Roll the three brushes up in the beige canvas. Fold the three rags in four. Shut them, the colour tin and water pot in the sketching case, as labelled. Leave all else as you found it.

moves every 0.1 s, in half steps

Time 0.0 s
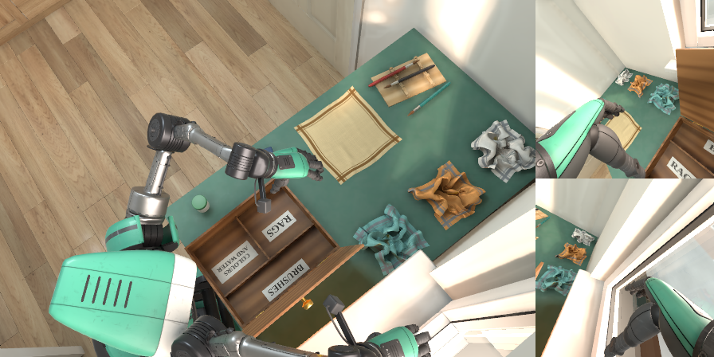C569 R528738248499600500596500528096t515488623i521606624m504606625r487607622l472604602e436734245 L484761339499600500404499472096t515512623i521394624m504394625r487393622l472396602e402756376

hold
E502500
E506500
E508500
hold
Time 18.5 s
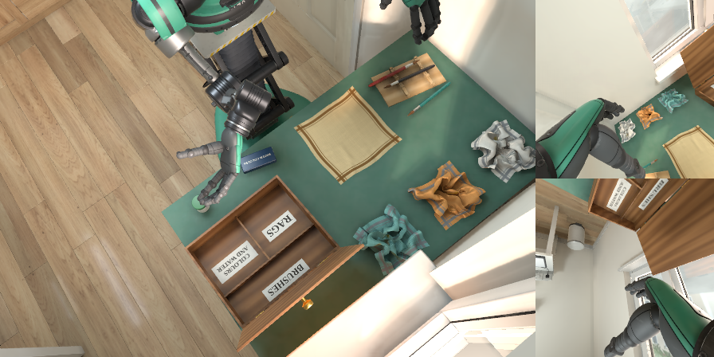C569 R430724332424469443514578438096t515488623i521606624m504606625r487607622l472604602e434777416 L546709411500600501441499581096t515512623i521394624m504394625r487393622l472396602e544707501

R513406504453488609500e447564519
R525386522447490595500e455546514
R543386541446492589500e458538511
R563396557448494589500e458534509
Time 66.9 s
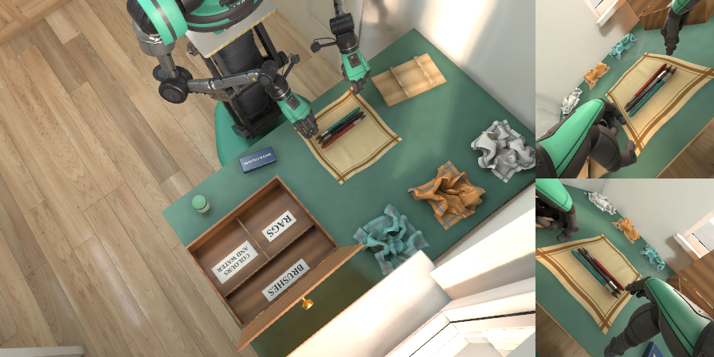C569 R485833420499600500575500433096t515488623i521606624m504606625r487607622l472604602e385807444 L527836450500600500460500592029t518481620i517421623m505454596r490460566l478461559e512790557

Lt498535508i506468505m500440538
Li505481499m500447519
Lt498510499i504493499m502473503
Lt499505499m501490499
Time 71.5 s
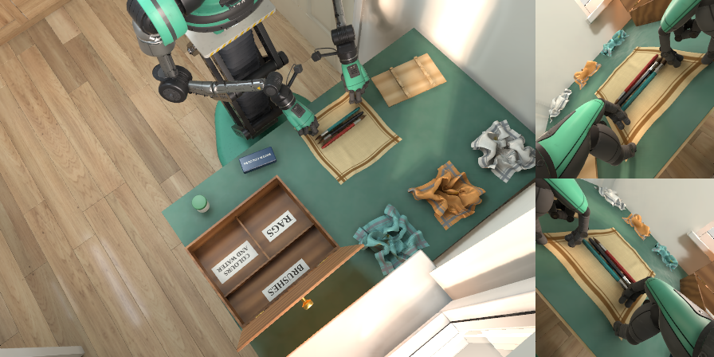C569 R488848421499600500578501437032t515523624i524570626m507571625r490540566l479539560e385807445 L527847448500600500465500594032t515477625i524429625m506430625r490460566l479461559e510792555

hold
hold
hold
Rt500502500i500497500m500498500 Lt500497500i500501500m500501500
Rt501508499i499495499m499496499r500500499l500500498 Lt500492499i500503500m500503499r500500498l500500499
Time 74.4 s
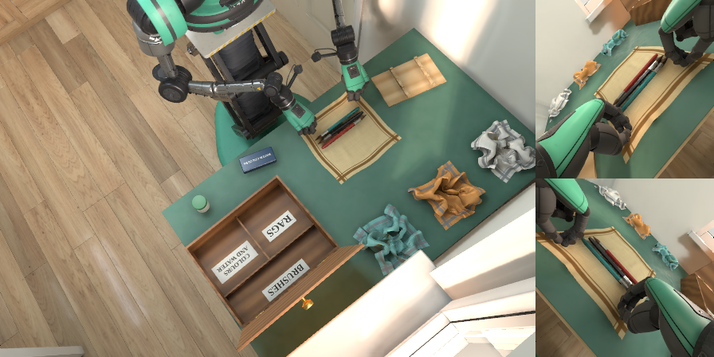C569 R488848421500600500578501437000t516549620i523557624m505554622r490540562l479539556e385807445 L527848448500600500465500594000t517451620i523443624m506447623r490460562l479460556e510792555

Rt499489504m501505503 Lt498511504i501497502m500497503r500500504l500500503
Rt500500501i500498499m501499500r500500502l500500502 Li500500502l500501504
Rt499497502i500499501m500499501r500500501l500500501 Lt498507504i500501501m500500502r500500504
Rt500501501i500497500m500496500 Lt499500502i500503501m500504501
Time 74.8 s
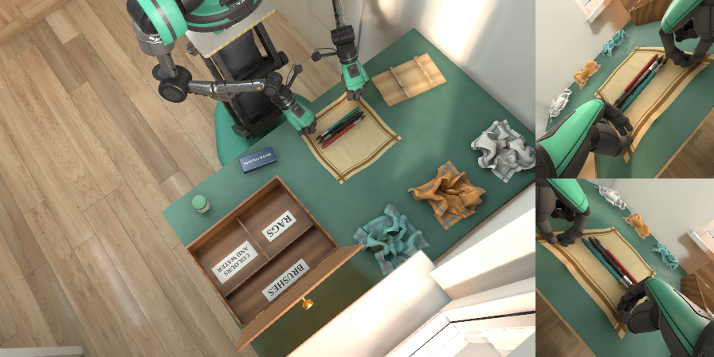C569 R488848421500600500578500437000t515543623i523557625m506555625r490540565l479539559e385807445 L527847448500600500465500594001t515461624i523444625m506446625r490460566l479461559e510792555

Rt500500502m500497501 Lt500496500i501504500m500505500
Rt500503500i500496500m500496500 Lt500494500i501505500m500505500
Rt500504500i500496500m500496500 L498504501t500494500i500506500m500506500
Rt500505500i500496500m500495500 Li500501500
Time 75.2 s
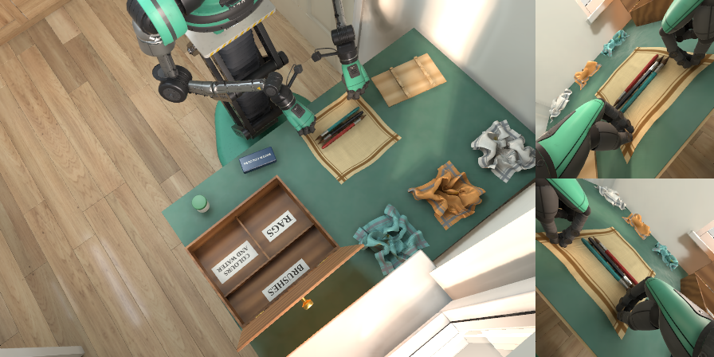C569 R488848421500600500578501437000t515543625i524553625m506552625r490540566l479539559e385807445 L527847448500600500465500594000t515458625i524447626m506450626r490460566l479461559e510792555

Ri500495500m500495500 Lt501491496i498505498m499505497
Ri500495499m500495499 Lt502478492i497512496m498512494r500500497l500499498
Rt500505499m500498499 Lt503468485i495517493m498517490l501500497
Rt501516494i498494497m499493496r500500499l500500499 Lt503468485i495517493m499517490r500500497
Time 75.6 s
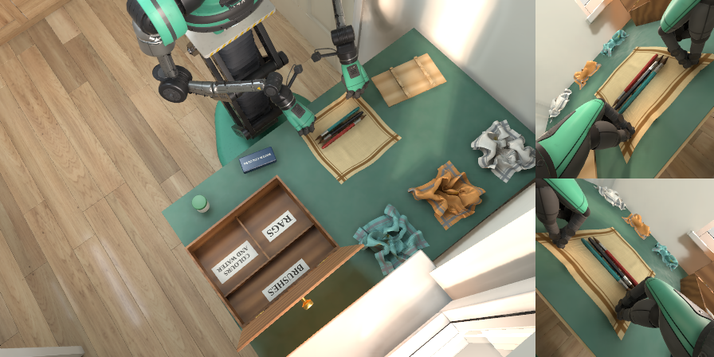C569 R488848421500600500578500437000t515543626i525551626m507550626r490540566l479539559e385807445 L527848448500600500465500594000t515452624i526453625m505455624r490460563l479461557e510792555

Rt503527489i496490495m498489493r500500497l501500497 Lm500513492r500500497l501499498
Rt503535483i495486493m498484490 Lt503471486r500500497l501499498
Rt503532484m498485491r500500497 Lr500500497l500500498
Rr500500497l501501497 Lr500500497l500500498
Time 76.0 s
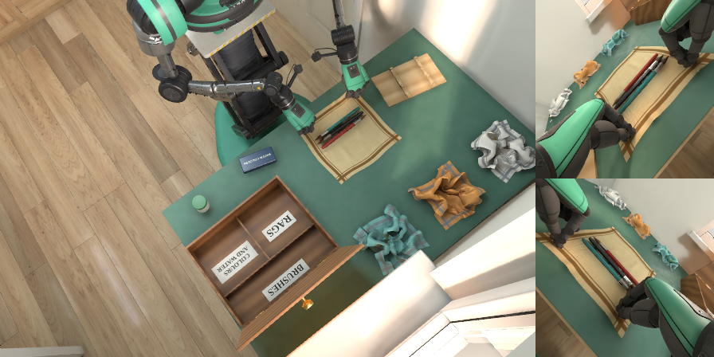C569 R488848421500600500578501437000t515547624i523552626m505547625r490540562l479539557e385807445 L527848448500600500465500594000t516451624i526453624m506456624r490460560l479460555e510792555

Lt503471485l500500498
Rr500500497 Lr500499497l500499498
Rr500500497l500500498 Ll500499498
Rl500500498 Ll500499498
Rr499501498 Lr500499499
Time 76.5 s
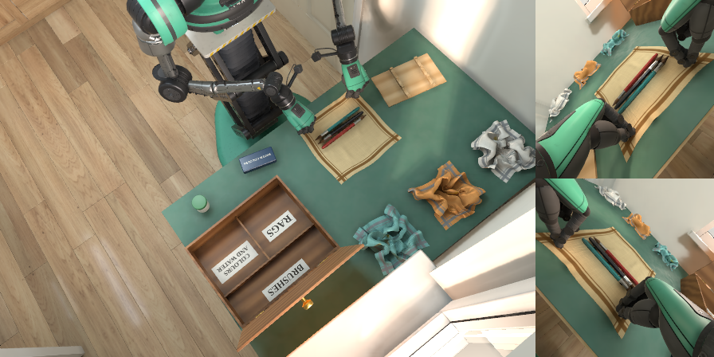C569 R488848421500600500578500437000t515548624i523552626m505547625r491540558l479540553e385807445 L527848448500600500465500594000t516451624i526453625m506455624r490459557l478459552e510792555

Rl500501499 Ll500499499
Rr499501499l500501499 Lr500499499
Rr500501499 Lr499499499
Rr500501499l500501499 Lr499498499
Rr500501499
R502500496r500501499 L500502497
R503500495r500501499 L503502495
R504500492r500502499 L504502492
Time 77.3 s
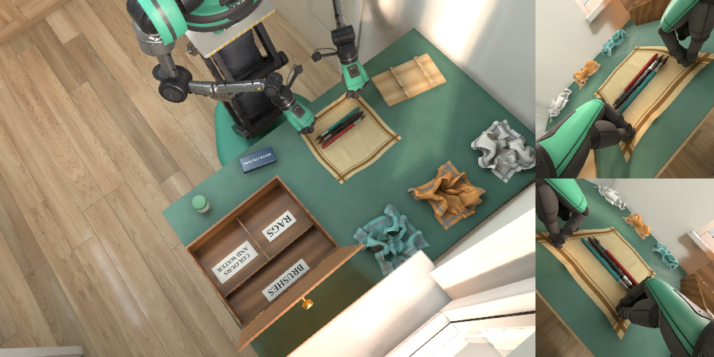C569 R488848420499600500578500437000t515548624i523552626m505547625r490542556l478542551e385807445 L527848448500600500465500594000t516451624i526453625m506456624r490457556l478458551e510792555

R505500493 L505502491
R505500493 L506502492
R505500493 L506502492
R505500493 L506502492
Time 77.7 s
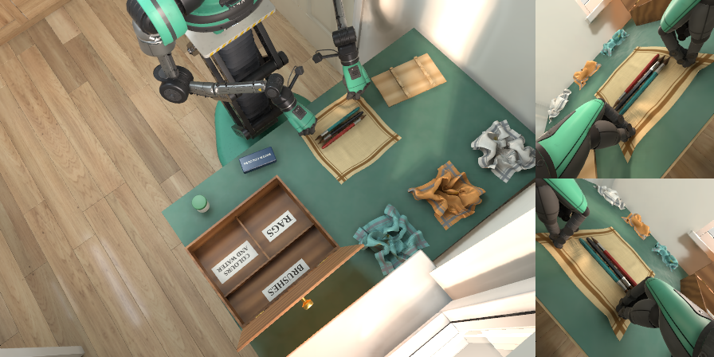C569 R489848419500600500578500437000t515548624i523552626m505547625r490543556l478542551e386807444 L527848447500600500465500594000t516451624i526453625m506456624r490457556l478458551e511792553

R505500493 L506502492
R505500493 L508502494
R505500493 L508502494
R505500493 L506502492
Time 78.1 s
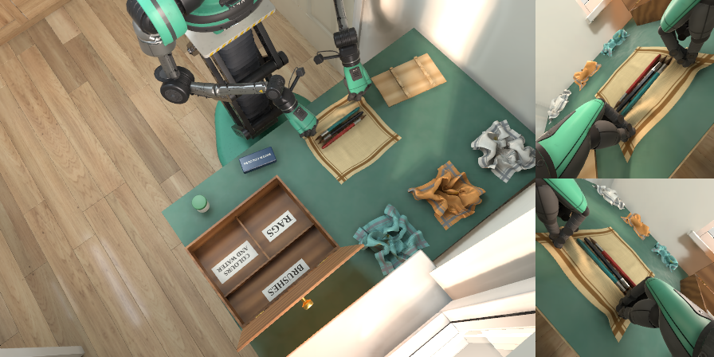C569 R490848418500600500578500437000t515548624i523552626m505547625r490543556l478542551e387806443 L528848445500600500465500594000t516451624i526453625m506456624r490457556l478458551e511793552

R505500493 L506502492
hold
hold
hold
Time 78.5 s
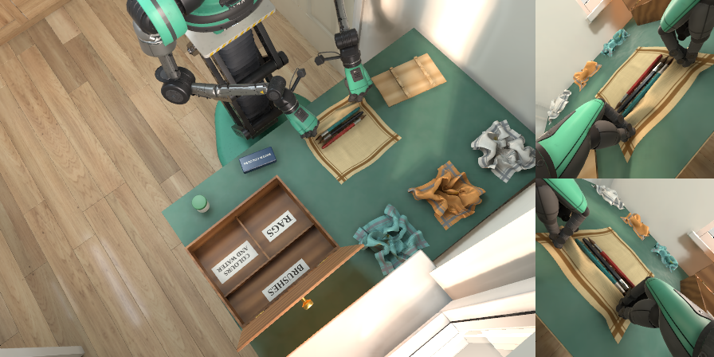C569 R491848417500600500578500437000t515548624i523552626m505547625r490543556l478542551e388806443 L529848444500600500465500594000t516451624i526453625m506456624r490457556l478458551e512793551

R500496500 L502496499
R500490503 L500490500
R500486503 L500486500
R498486504 L498484501t502472486i493512495
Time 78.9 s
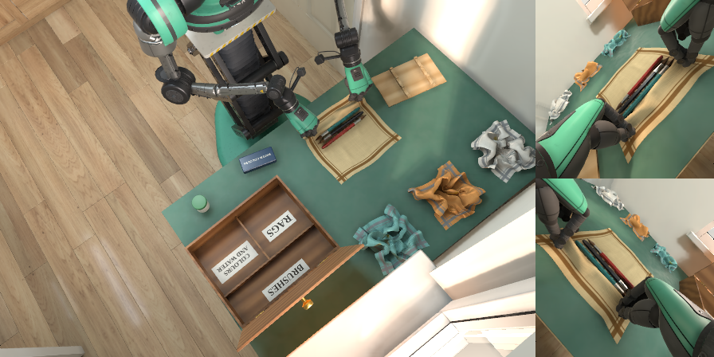C569 R491847417500600500578500437000t515548624i523552626m505547625r490543556l478542551e388806443 L529846445500600500465500594000t516451624i526453625m506456624r490457556l478458551e512793552

R497490503t503520491i498489496m500492495r500499502l500499501 L498490504t501481491i495507497m499506495r500501502l500501501
R497496503t501506497i499494498m501498498r500497506l500499503 L498496504t500493497i496504499m500501499r500501503l501502505
R497500503t499487501i501507501m500509501r500497509l501498507 Lt499507500i497494500m501491501r500502508
R498500504t499494500i500499500m500504501 L498500501t498506501i498498500m500497501r500501505
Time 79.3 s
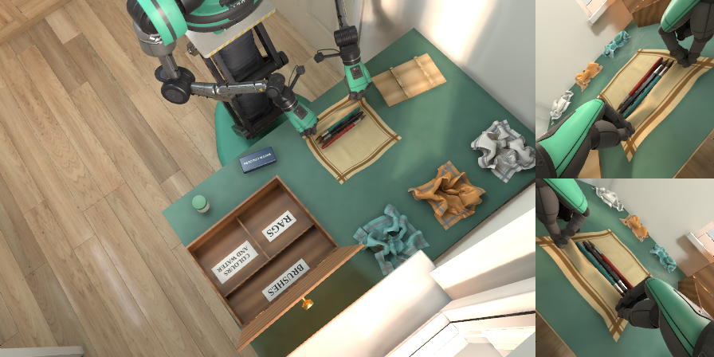C569 R490845418499600500578501437000t516546624i524553626m506549624r490541561l478540554e387806443 L529845445500600500465500594000t516451623i525450626m506454624r490458560l478460555e512792552

R498500504t498490500i501505500m500509502 L497500503t499511501i499496500m500491502
R498500504t499496500i500500499m500503501r500500502l500500502 L497500505t498510501i500498500m500493502r500500502l500500502
R495500504t500492499i500507499m500508500l500500502 Lt498515501i501492501m500487502
R495500504t500498500i499502500m500502500 L497500503t498510502i500498500m500492503r500500502
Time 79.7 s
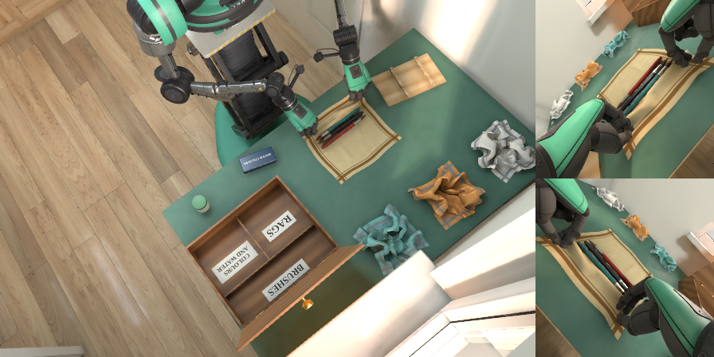C569 R490846418500600500578501437003t514538624i525556626m505556626r490540565l479539558e387807444 L528845446500600500465500594000t517454622i525445626m506451623r490459563l478460557e512792553

R497500503t500494500i500507500m500507500 L497498503t498511501i500494500m500491502r500500502l500500502
R498500504t500498501i499502500m501502500 Lt499504500i499498499m500497500
R498500504t500492500i500507499m501508499 L500500503t500508500i499492500m500492500
R498500504t501498500i500501500m501501500 L497502503t500502500i499498500m500498500r500501501l501501501
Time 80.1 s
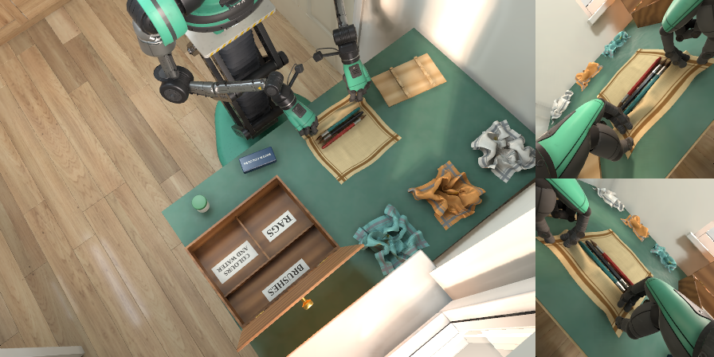C569 R489846419500600500578500437014t514532625i524561626m506561626r490540566l479539560e386807444 L528845446500600500465500594011t514466624i525440626m506440626r490459565l478460559e512792554

R497500503t501494500i500506500m500506500 L497500503t501506501i499494500m500494500
R497502503t500492500i500508500m500508500 L497500503t501509500i500491499m500491499
R497506503t500492500 L500504503
R498510501 L498510501i500494500
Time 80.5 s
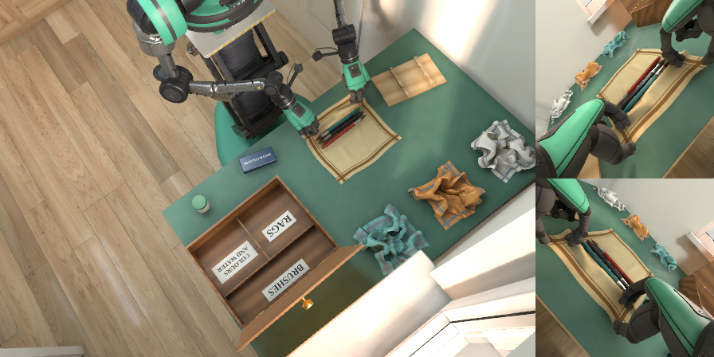C569 R489846420500600500578500437029t515525624i524569625m506569625r490540566l479539560e385807445 L527845447500600500465500594028t515474624i524432625m506431625r490460566l479461560e511792554

R500512500i500502500 L498514501t500503500
R500512500 L500514500
R500508500
hold
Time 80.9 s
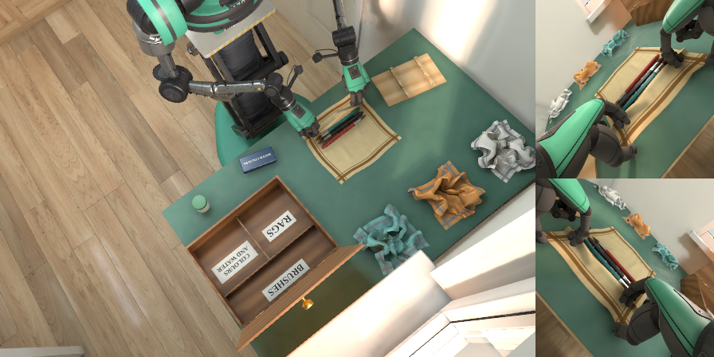C569 R488848420499600500578501437035t515522624i524572625m506572625r490540566l479539560e385807445 L527847447500600500465500594035t515479624i524429625m506428625r490460566l479461560e511792554

hold
Rt500503500m500499500 Lt500498500i500501500
Rt500507499i499497500m500497499r500500499l500500499 Lt500493499i500503500m500502500r500500498l500500499
Rt501514497i499494499m500494498r500500497l500500497 L500504503t500496500m500503500r501500500l501500500
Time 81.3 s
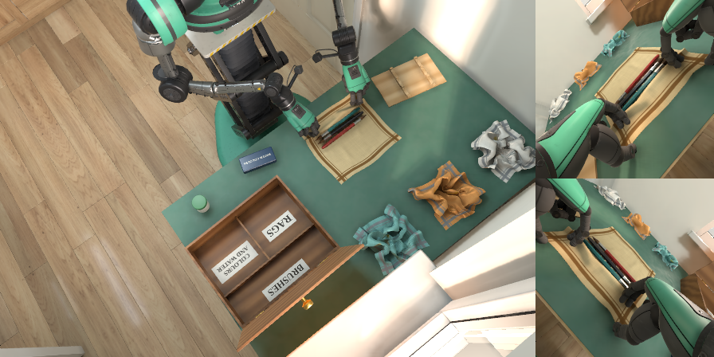C569 R488848420499600500578501437035t515522624i524572625m506572625r490540566l479539560e385807445 L527847447500600500465500594035t515478624i524429625m506428625r490460566l479461560e511792554

R498500501t502522494i499490498m500490497l501500497 Lt501492499i500504499m500504499r500500499l500500499
Ri499490498r500500497 L498504504t500501501i500502500m500501501r500500501l500500501
R500500503t501509498r500500497l501501498 Lt500497500i500504500m500502500r499500500l500499500
Rt500499501i500499500m500499500l500500498 Lt501490498i499508499m500505499r500499498l500499498
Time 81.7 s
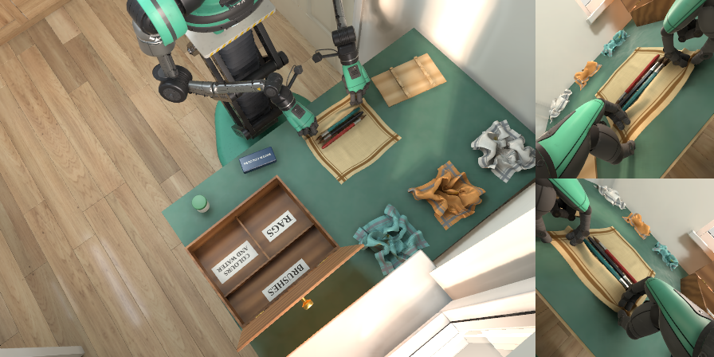C569 R488849420499600500578501437005t517542619i523562623m506563622r490540563l479539557e385807445 L527847447500600500465501594028t515473624i524429625m506431625r490460566l479461559e510792554

Rt499494503i501501501m500501502r500500497l500500498 Lt500499500i500501500m500501500r500499500l501500500
Rt499493503i501502501l500500498 Lt499503501i500501500m500500501r500500501
Rt499493502i501502501m500502501r500501500l501500500 Li500503500l500500501
Rt499493502i500502501m500501501r500500502l500500503 Lt500502501m500502500
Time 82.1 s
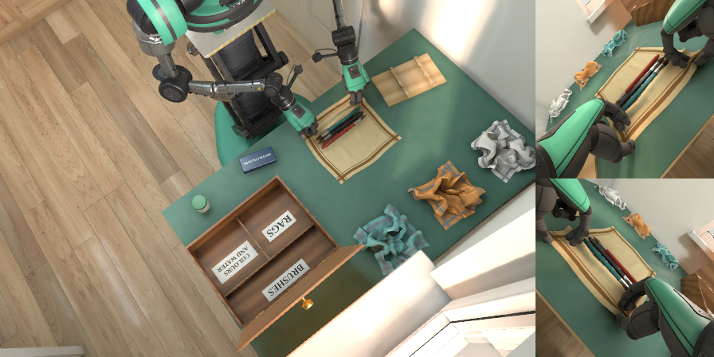C569 R488849420499600500578501437010t516537622i523562624m506563624r490540560l479540554e385807445 L527847447500600500465501594025t515471624i524430625m506433625r490460566l479461559e510792554

Rt499492502i500503501m500502501r499501505l500499504 L498504504t500497499i500503499
R498500501t500496502i500501501m500500501r500500506l500499505 Lt501489497i499506498m500505498r500500498l500500498
R498500501t500501500r500500504l500500503 Lt501482495i499510498m500508497r500500497
Rt501507498i500498499m500498499r500500499l500501500 Lt502478492i498513497m500510496l501500497
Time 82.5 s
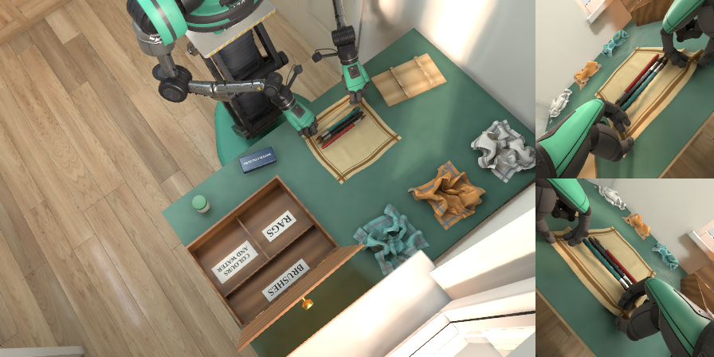C569 R488848421500600500578500437018t515531624i523564625m506564625r490540566l479539559e385807445 L527848447500600500465500594012t516463622i523433625m506438624r490460565l478461558e510792555

Rt500499500i500499500m500499500r500500501l500501500 Lt502482493i499512497m500508497r500500497
Rr500500501l500500501 L498502501t501491497r500500497l501499498
Rl500499501 Lt498519507i502495503m500493504r500500502l500501502
Ri501501501 Li501494503r500499503
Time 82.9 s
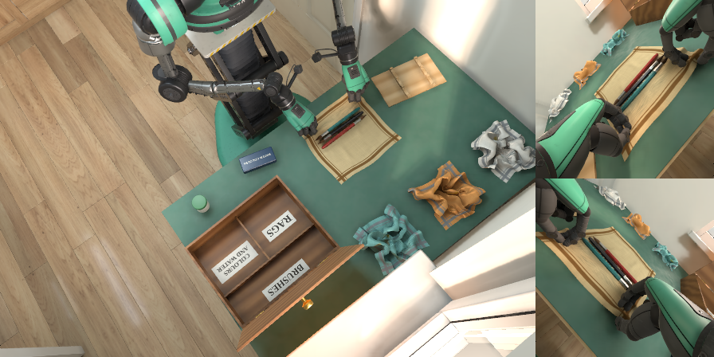C569 R488848421500600500578500437016t515531624i523563625m506563625r490540566l479539560e385807445 L527848448500600500465500594000t517450618i523441623m506444622r490460562l479460556e510792555

Rt500501500i501499500m500498500 Li502493503
Rt500503500i500499500r500500499 L500496500i502492502r500500502l500500502
Rt501509498i499496499m500496499r500500497l501501498 L500496500t500505501
Rt500501500i500499500m500499500r499500500l501500500 Lt500505500i501494501
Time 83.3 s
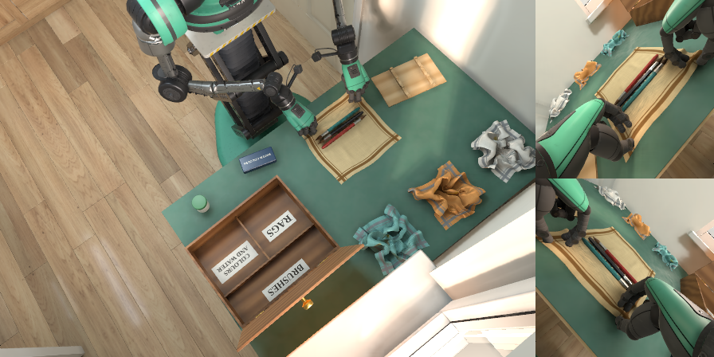C569 R488848421500600500578500437013t515534624i524562625m506561625r490540565l479539559e385807445 L527847448500600500465500594018t515469625i525435626m506437625r490460566l478461559e511792555

Rt500498500m500501500r500500501 Lt500501500i499501500
R500500500t500497501m500501501l500500501 L500496500
Rt500504499i500498499m500498499r500500499l500500499 L500488500i499503500
R500500500t501508498i499496499m500496499r500500497l500500497 L500486500t500505500i500496499m500494500
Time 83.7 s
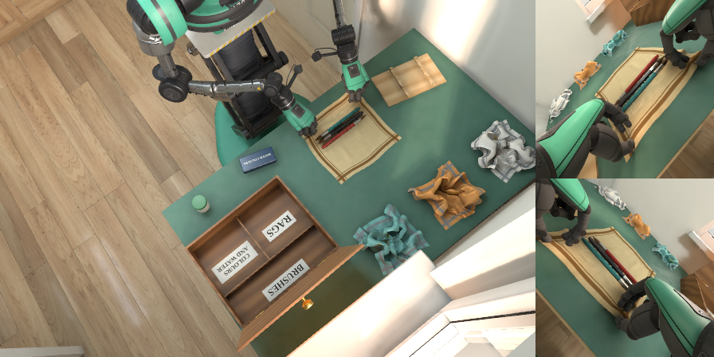C569 R488848421500600500578500437012t515534624i524561625m506561625r490540566l479539559e385807445 L527846448500600500465500594019t515470625i524436626m506437625r490460566l478461560e511792555

R498500501t500500501i500498500m500498500r499500500l500500501 L497492503499500498500t500508500i500492499m500491500
Rt499499501i500498501m500498501r500500501l500500501 L495498504t500508500
Rt499498501i500501501m500500501 L495498504496500498500
Rt500506498i500498499m500497499r500501498l500500498 L495500504
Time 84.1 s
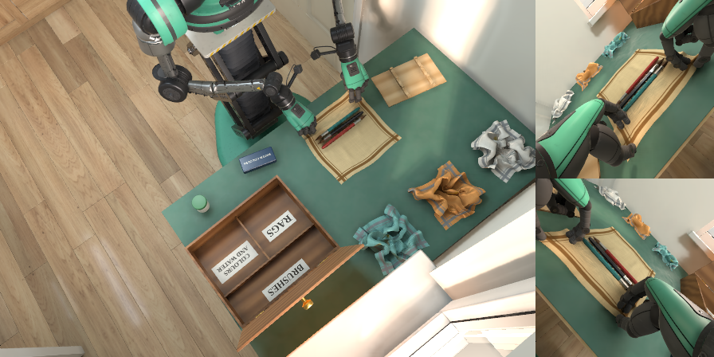C569 R488848421500600500578500437008t515536624i524559625m506558625r490540566l479539559e385807445 L526845448501600499465501594034t515478625i524428625m506429625r490460566l478461560e510791556

Rt501508498i499496499m500496499r500500497l501500497 L497500505
L497500503499500498500
Rr500500497l501501497 L497500503497500497500
Rt500503499i500498499m500498499r500500497 L495500504
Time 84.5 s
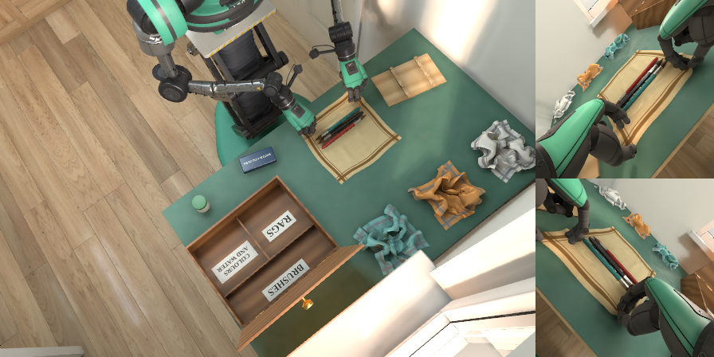C569 R488848421500600500578501437000t516542623i523556625m507555625r490540562l479539556e385807445 L526845449502600497465503594036t515479625i524428625m506428625r490460566l478461560e509791557

Rt500502499l501500498 L495500504496500498500
Rt500501500i500499500m500499500r500500497l500500498 L497502503
Rt500499500r500501498l500501498 L497506503
Rl500501499 L498510501
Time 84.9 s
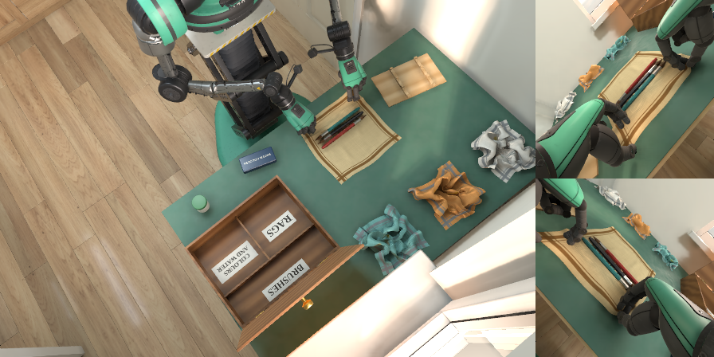C569 R488848421500600500578501437000t516542623i523556625m507555624r490540560l479540554e385807445 L525846449503600495465505593036t515479625i524428625m506428625r490460566l478461560e508791559

Rt500499501i501500500r500501501l500500501 L500512500
Rt500499501i500501500m500501500 L500508500
Rt500498501r500500502l500499502 L500504500
Rr500500502l500500502
Rr500500503l501500502
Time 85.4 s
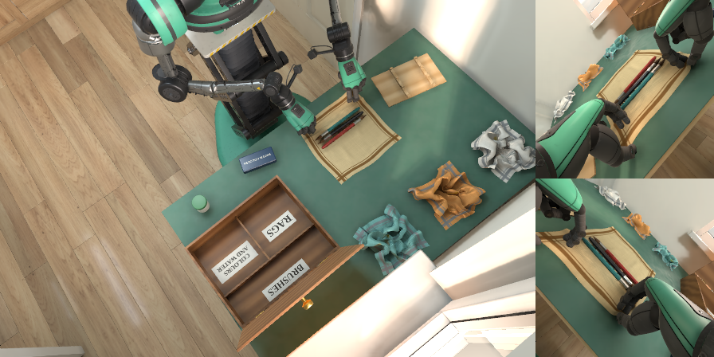C569 R488848421500600500578500437002t516539624i523556625m507555625r490541561l478540555e385807445 L525847449503600496465505593036t514479624i524428625m506428625r490460566l478461560e508791559

Rl501500502 Lt501500500
Rt500503499i500499500m500498500 L500504500504498502500
Rt500507498i500497499m499497499r500500498l500500499 L502502499507498505500
Rl500500498 L502500499508500506500t501498500m500501500
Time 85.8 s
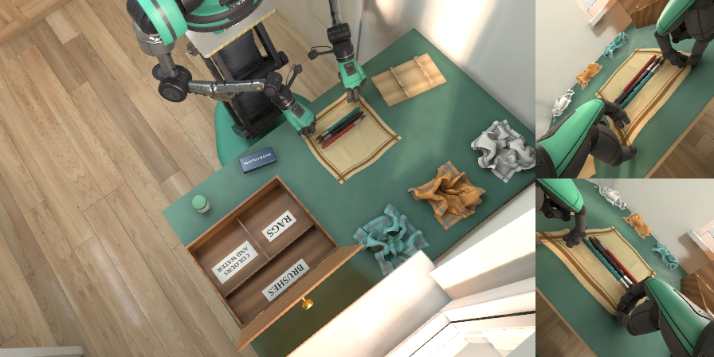C569 R488848421500600500578500437000t516541623i523556625m506554625r490541563l479540557e385807445 L525847449501600498464502593036t514479624i524428625m506428625r490460566l478461560e508791557

Rr500500497 Lt501493499i500502500m500503499r500500499l501500499
Rr500500497l501501498 Lt501490499i499504500m500505499r500500497l501500497
Rl501501498 Lm500504499
Rr500501497l500501498 Lt499502500i500502500m500501500r500500501l500500501
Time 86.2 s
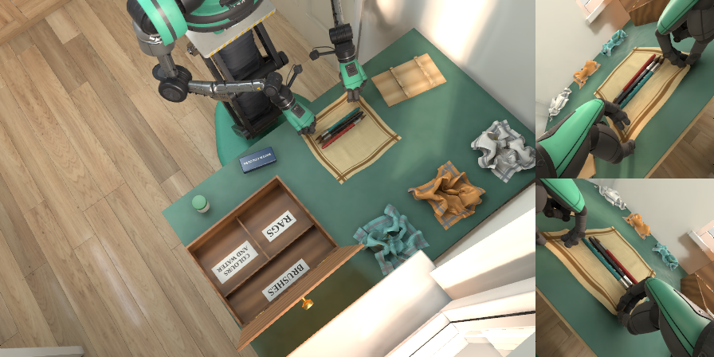C569 R488848421500600500578500437000t515542623i523555624m506554624r490541559l479541554e385807445 L525847449500600500464500593024t516470624i523431625m506432625r490460564l479461557e509791557

Rl500500498 Lt499505501l500500502
Rr499501498l500500498 Lt499503500
Rr499501498l500501498 Lt500495500i500502500m500501500r500500499l500499500
Lt500499500i500501500r500500501l500500501
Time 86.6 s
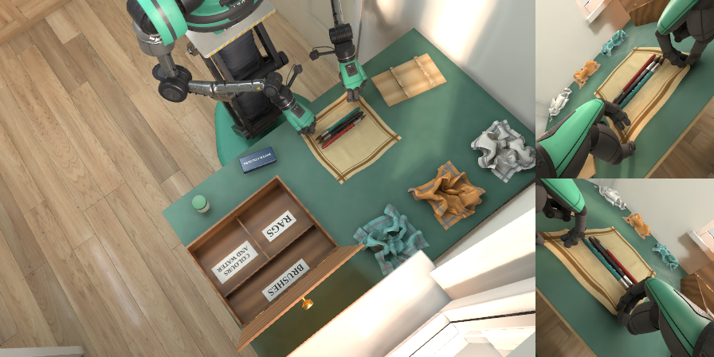C569 R488848421500600500578501437000t515542623i523555624m506554624r490542557l479541552e385807445 L525847449500600500464500593027t515474624i524431625m506432625r490460566l479461559e509791557

Rr500501499 Lt500498500r500499500l501500500
Lt500495499i500503500m500503500r500499498l500500498
Lt500501500i500499500m500499500r499500500l501500500
Lt500497500i500502500m500501500r500501500l500500499
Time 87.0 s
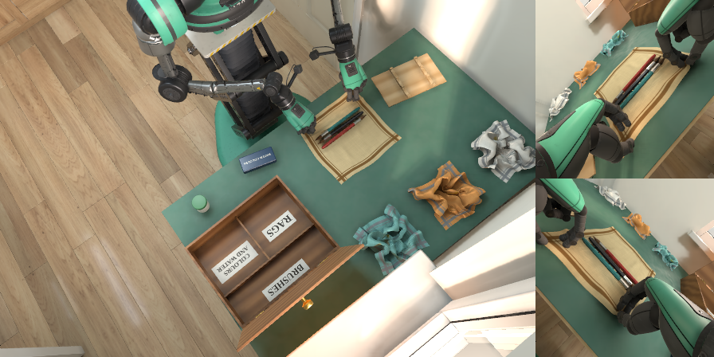C569 R488848421500600500578501437000t515542623i523555624m506554624r490543556l478542551e385807445 L525847449500600500464500593021t515469624i524433625m506434625r490460565l479461559e509791557

Lt500503501m500501501r500501502l500500502
Lt500501500i500501500m501500500r500500501l500500501
Lt500495499i500503500m500503500r500499499l500500499
Lt500500501i500499500m500501500r500499500l501500500
Lt500496500i500501500m500502500r500500499l500500499
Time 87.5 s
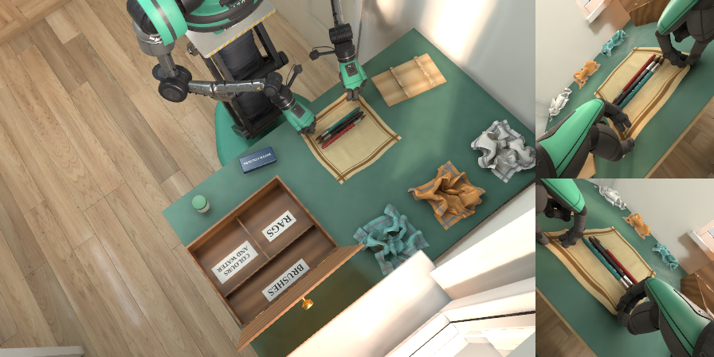C569 R488848421500600500578501437000t515542623i523555624m506554624r490543556l478542551e385807445 L525847449500600500464500593018t515468624i524435625m506436625r490459565l479461559e509791557

Lt500502500i500501500r500500501l500500501
Lt500501500m500501500
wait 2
Lt500502500i500498500m500498500
L500500497t500503500i500497500m500497500
L502500496t500504500i500497500m500496500
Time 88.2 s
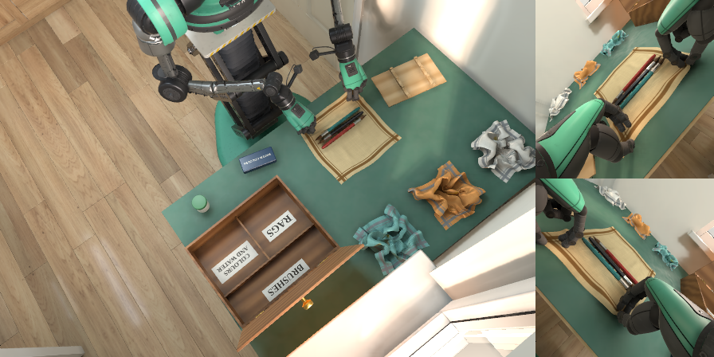C569 R488848421500600500578501437000t515542623i523555624m506554624r490543556l478542551e385807445 L525847449500600500464500593021t515471624i524435625m506435625r490459566l478461560e509791556

L502500496
L502500496505500503500
L500500497508500506500
L502500499507500505500
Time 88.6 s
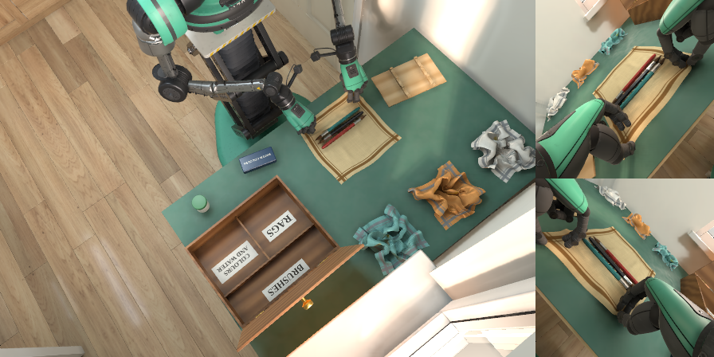C569 R488848421500600500578500437000t515542623i523555624m506554624r490543556l478542551e385807445 L525847449498600503464497593025t515474624i523434625m506432625r490459566l478461560e511792554

L500502500i500499500
hold
Lt500498500i500500501m500502500
Lt501495499i500500501m500501500r500500499
Lt500498500r500501500
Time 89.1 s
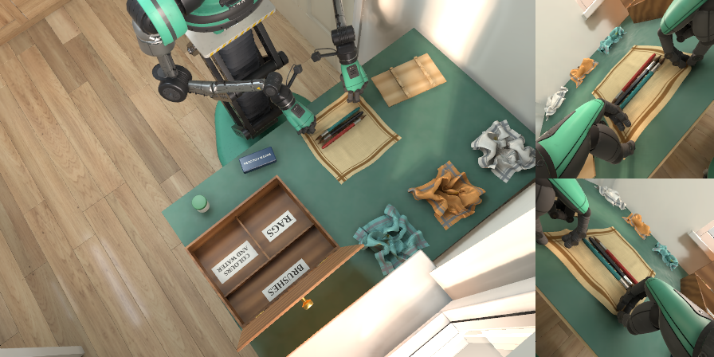C569 R488848421500600500578500437000t515542623i523555624m506554624r490543556l478542551e385807445 L525847448497600504465495593024t515473624i523434625m506433625r490459566l478461560e511792554

Li501500500m500501500
Lt500500501i501502500m500502501
Lt500498500i500502500m500501500
Lt501494498i500504499m500503499r500500498l501500498
Lt500499500i500501500m500501500r500499500l501500500
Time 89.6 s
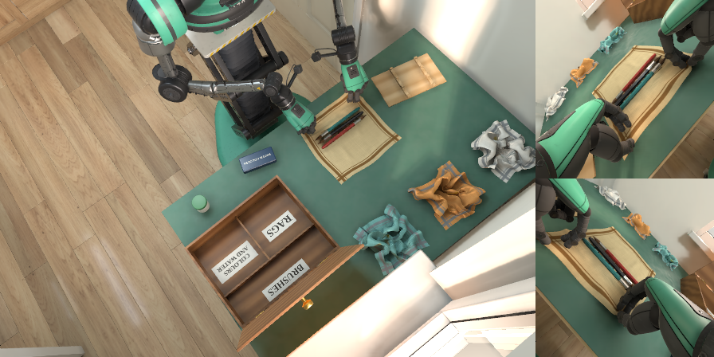C569 R488848421500600500578501437000t515542623i523555624m506554624r490543556l478542551e385807445 L525847448497600504464496593019t515469624i524435626m506435625r490460566l479461559e511792554

Lt500496499i500503499m500503499r500499499l500500499
Lt500494499i499504499m500503499r500500497l500500498
Lt500500501i500502500m500501500r500500501l500500501
Lt500501500r500500501l500500501
Lt499503501m500500501r500500502
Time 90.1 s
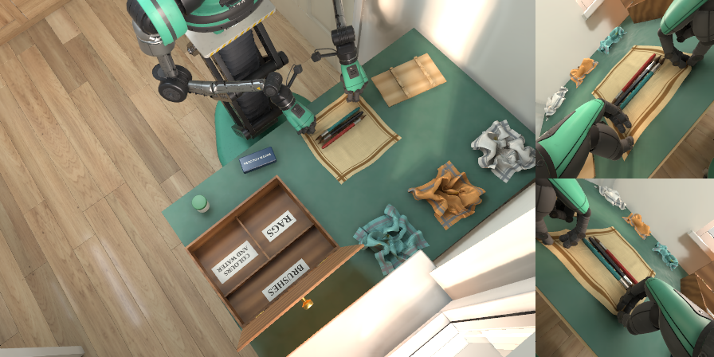C569 R488848421500600500578500437000t515542623i523555624m506554624r490543556l478542551e385807445 L525847448497600504464495593014t515467624i524437625m506438625r490460566l479461559e511792554

Lt500499500m500500501
Lt500495499i500503499m500502499r500500499l501500499
Lt501500500i500501500m500501500r500500501l501500500
Lt500497499i500503499m500503499r500500499
Lt500503501i500502500m500501501r500500501l500500501
Lt499500500i500501500m500500499
Lt500496499i499503499m500501499r500499498l500500499
Lt500501500i500502500m500499500r500499500l500500501
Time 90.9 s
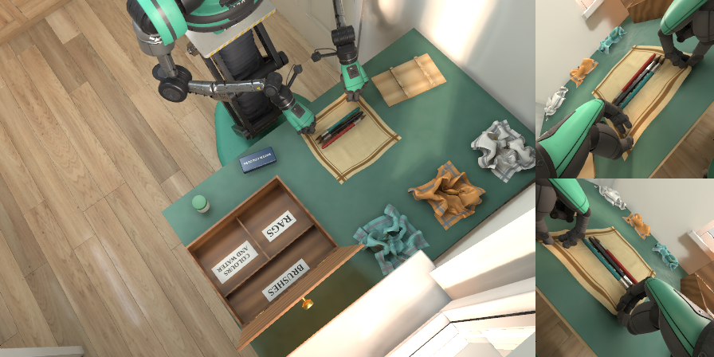C569 R488848421500600500578501437000t515542623i523555624m506554624r490543556l478542551e385807445 L525847448497600504464495593009t515463623i524438625m506440624r490460565l479461559e511792554

L498500501t500506501i500499500m500496501r500500501l500500501
L501496502i500497500r500500501l500500501
L500490500i500497500
L498490501t500508500i500492500m500493500
